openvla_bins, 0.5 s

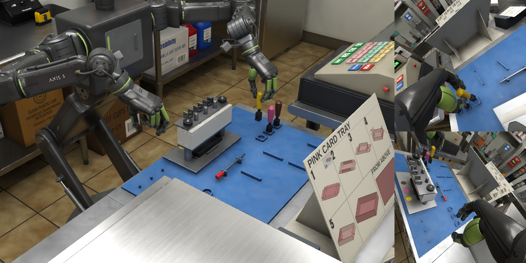R -129 -8 1270, 0 83 55, 100 3 -5, 37, tips 15 21 124, 24 73 125, 6 73 126, -10 40 66, -22 39 59. L 201 -113 1514, -2 86 52, -79 -33 52, 16, tips 15 -30 124, 24 -60 125, 6 -61 125, -10 -41 58, -21 -41 52. Base. Camera 908, 0 -84 -55

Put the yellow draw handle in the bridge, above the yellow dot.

128 128 128 128 128 128 99 128 128 128 128 128 128 128 128 128 128 128 128 128 128 128 60 91 79 115 124 133 3 128 128 128 128 128 128 128 128 128 127 127 128 128 127 127 128 128 128
